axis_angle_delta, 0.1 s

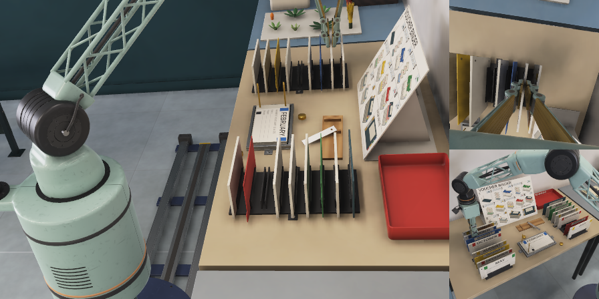R 717 -679 118, 0 0 -100, 0 -100 0, 7. Camera -1107 -678 942, 81 19 -56, 13 -98 -13

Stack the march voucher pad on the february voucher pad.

position: 0.0 0.0 0.0; gripper: 0.0
